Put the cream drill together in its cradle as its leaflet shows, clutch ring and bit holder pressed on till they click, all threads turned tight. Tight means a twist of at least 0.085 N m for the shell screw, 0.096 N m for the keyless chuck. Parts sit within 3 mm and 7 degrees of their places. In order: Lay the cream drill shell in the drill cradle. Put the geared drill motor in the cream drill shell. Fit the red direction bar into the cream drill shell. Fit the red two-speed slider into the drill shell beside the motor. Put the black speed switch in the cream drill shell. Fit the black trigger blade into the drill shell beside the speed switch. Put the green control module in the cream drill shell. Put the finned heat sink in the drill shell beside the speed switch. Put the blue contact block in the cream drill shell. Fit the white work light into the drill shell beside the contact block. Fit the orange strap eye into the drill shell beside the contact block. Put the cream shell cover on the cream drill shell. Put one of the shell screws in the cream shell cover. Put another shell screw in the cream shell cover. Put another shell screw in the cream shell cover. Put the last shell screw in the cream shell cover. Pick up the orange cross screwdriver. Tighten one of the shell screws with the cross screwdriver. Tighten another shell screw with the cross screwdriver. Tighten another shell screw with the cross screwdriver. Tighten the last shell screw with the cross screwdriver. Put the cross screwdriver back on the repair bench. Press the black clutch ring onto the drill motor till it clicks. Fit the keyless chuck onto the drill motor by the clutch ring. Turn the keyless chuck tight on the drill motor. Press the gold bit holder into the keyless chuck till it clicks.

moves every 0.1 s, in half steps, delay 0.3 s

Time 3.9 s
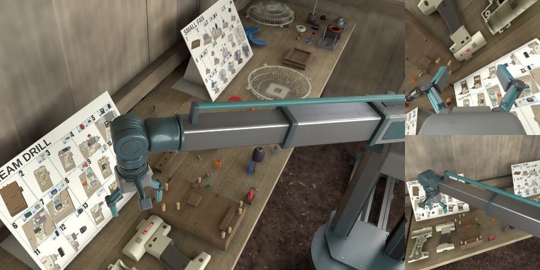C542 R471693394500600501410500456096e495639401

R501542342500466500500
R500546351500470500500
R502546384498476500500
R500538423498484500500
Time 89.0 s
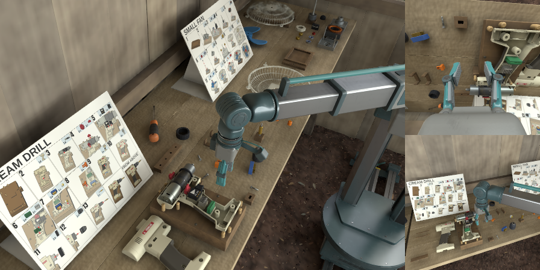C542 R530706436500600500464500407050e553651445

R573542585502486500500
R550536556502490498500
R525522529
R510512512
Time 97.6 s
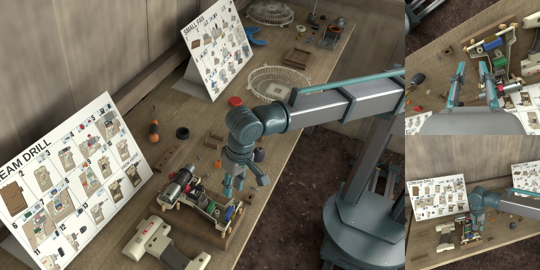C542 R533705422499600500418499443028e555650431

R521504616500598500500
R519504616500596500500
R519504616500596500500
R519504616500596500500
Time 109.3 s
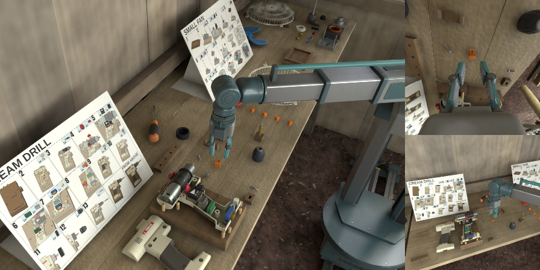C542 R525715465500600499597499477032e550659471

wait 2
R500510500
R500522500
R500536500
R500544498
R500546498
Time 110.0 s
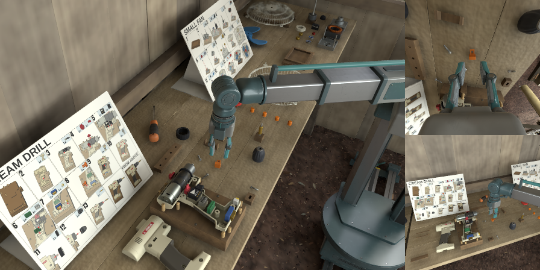C542 R525716465500600499597500477032e550659471

R500544498
R500536500
R500522500
R500512500
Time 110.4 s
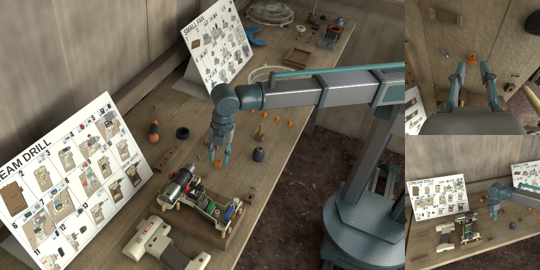C542 R525723465500600499597500477032e550665471

hold
R500502500
R500500500502500500468
hold
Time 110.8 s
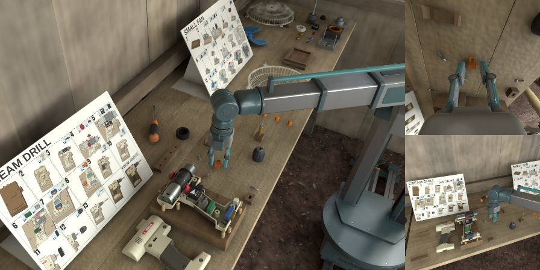C542 R526726465500600499597500477032e550669471

hold
hold
hold
hold
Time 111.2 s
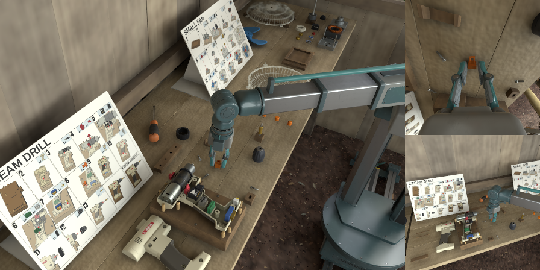C542 R526727465500600500597500477019e550669470

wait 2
R500490500
R500474500500498500500
R501438496500492500500
R500404488500484500500
R500378467500462500500
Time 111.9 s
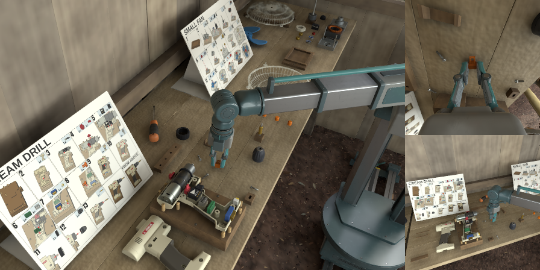C542 R526726465500600500597500477017e550669470

R499374449500438500500
R499398431500416500500
R500430423500406498500
R499464418500400498500
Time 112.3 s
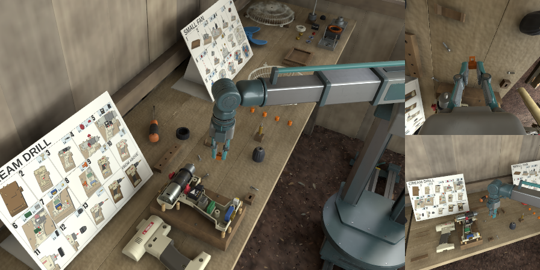C542 R526714463500600500599500485017e550658469

R499486418500398498500
R500496416498398500500
R500498416498398500500
R500500416498400500500
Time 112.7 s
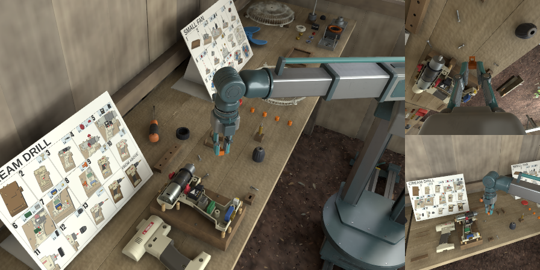C542 R525700452500600501594500533017e549646459

R499500418500400500500
R499500418500400500500
R499500418500398500500
R500500416500398500500
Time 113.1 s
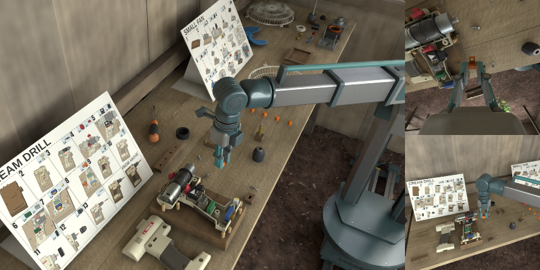C542 R525699439500600500562500578017e549645447

R500500416500398500500
R500500416498398500500
R499500418498398500500
R499502418498398500500
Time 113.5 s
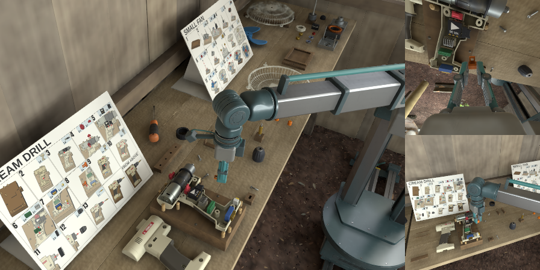C542 R525699427500600501518499598017e548645435

R499504418500400500500
R501518419500402500500
R500532425500408502500
R501540441500428500500
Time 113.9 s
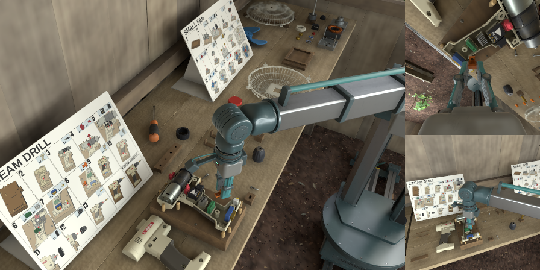C542 R525700412500600500456500590017e547645423

R499536461500450500500
R500522480500474500500
hold
hold
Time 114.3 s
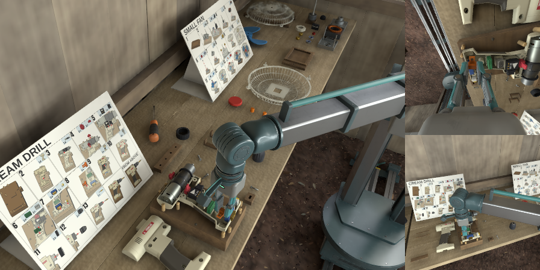C542 R525703400500600500417500556017e547649412

hold
hold
hold
hold
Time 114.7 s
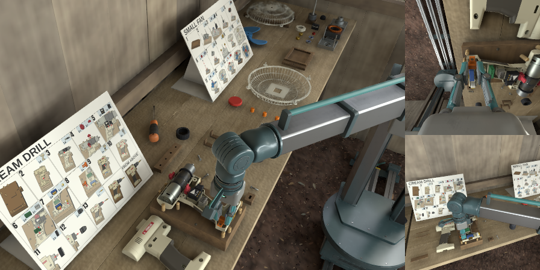C542 R525706397500600500411500546017e547651410

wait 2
R500502500500498500500
R500506500
R500512500
R500518500500498500500
R500520500
R500522500
R500518500
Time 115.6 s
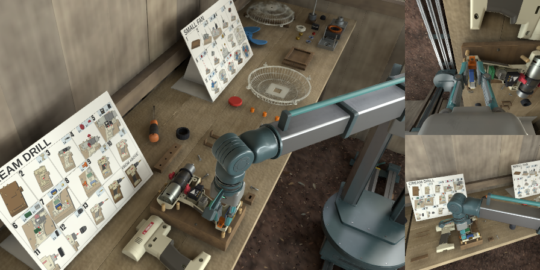C542 R525707397500600500411500546017e547652410

R500512500
R500506500
hold
hold
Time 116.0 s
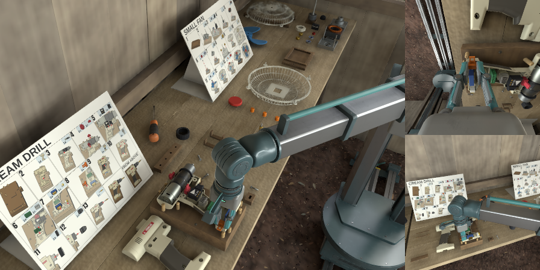C542 R525710397500600500411500545017e547655410

R500502500500500498510
R500502500500500498506
hold
hold
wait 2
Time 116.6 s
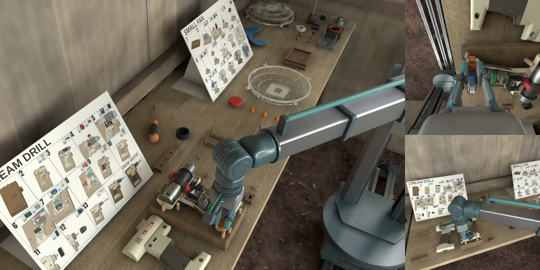C542 R525711397500600500411500545017e547655410

hold
hold
hold
hold
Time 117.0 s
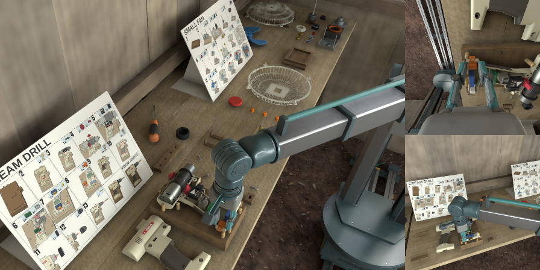C542 R525711397501600500411500545024e546655410

R500492500
R500484500
R500472500500498500500
R496464499500494500540
R483472491500480500540
R466484483500462500540
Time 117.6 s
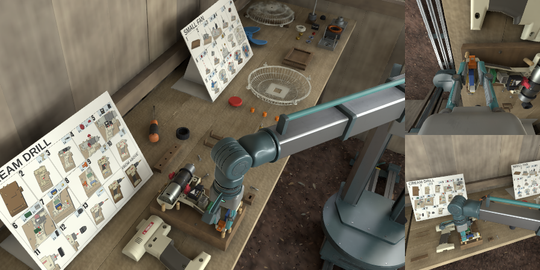C542 R525710397501600500411500545023e546655410

R444498471500440500540
R429504464500422500540
R420506458500412500530
R416506458500406500500
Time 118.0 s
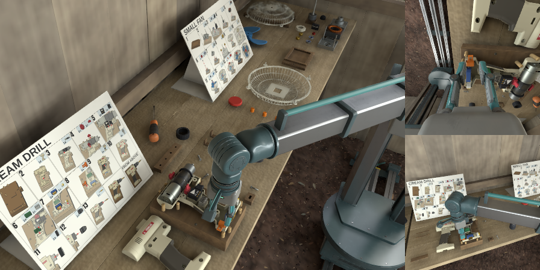C542 R523706396500600500407500537029e544651409

R414508457500404502500
R414512457498404502500
R418524458498408502500
R424536461500416500500
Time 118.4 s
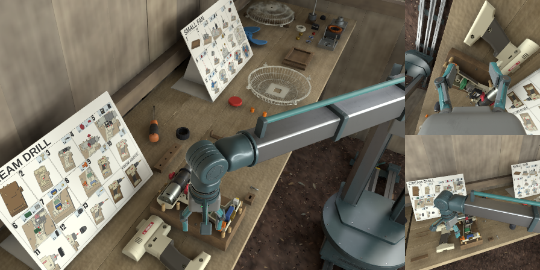C542 R510706390501600501401501486070e533651403

R442540471500434500500
R461534480500456500500
R481522490500476500500
hold
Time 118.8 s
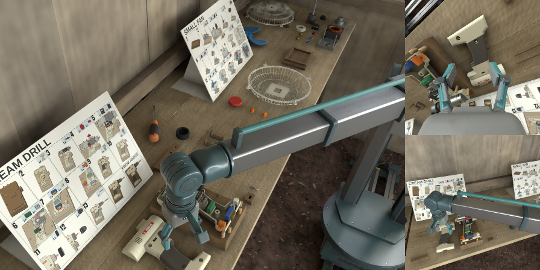C542 R497710383500600500420500440070e520654396

hold
hold
hold
hold
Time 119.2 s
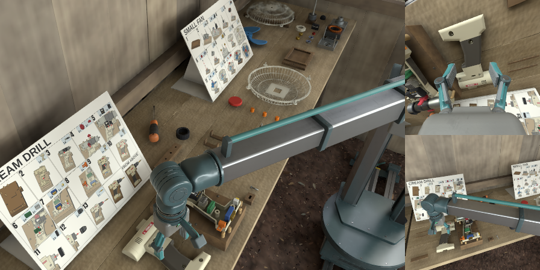C542 R493714381500600500430500429070e515658393

hold
R498512500
R498528500
R498546500
R500558502
R500562502
R500560500
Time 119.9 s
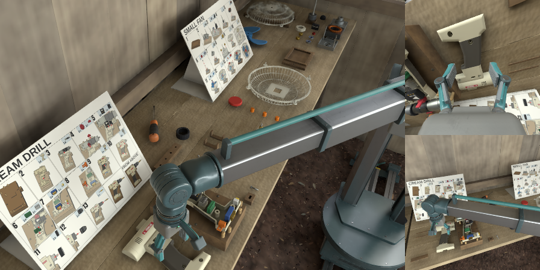C542 R493715381500600500430500429070e515659393

R500548500
R500530500
R500514500
hold
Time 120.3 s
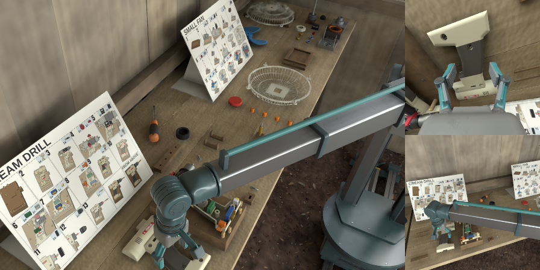C542 R493725381500600500430500429070e514668393

hold
R500502500500500502460
R500500500500500502460
R500500500500500500460
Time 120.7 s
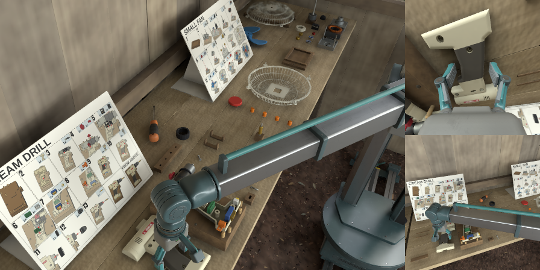C542 R493729381500600500430500429070e514671393

R500500500500500500460
R500500500500500500460
R500500500500500500490
R500500500500500500490
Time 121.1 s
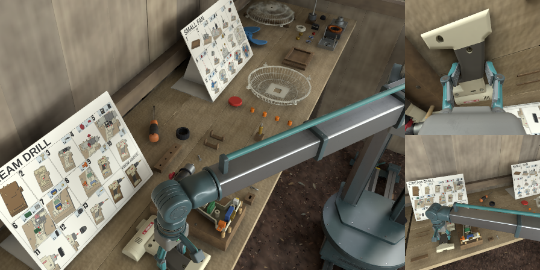C542 R493729381500600500430500429055e515671394

R500500500500500500490
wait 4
R500492500
R500478500
R500446500
R502416500
R504388503
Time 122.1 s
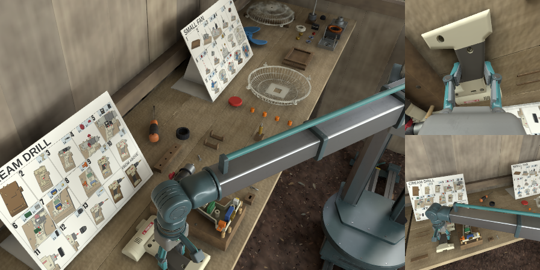C542 R493729381500600500430500429048e515671394

R508378510
R523392531500498500500
R542416557500496500500
R560450583500494500500
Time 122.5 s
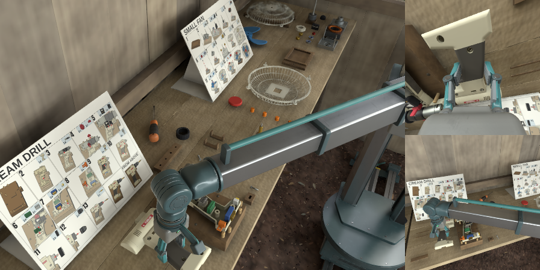C542 R493718381500600500430500429048e515661394

R568476594500492500500
R556490580
R541496554
R521498528500498498500
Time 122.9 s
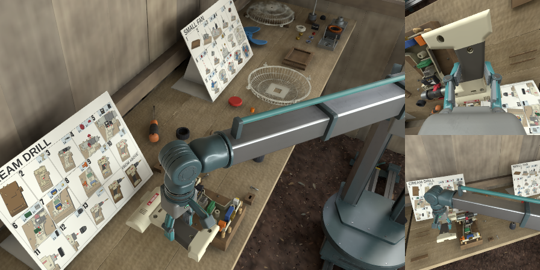C542 R498703388500600500431500428048e520648400

hold
hold
hold
hold
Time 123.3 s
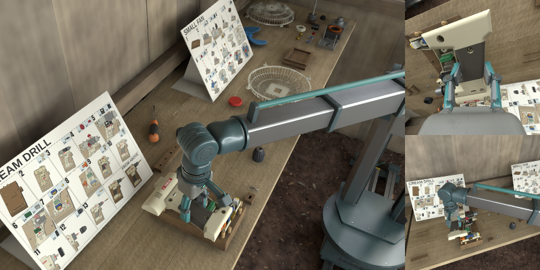C542 R506702399500600500433499426048e528647411

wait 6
R506500511
R515500527
R530500557502498502500
R542500577
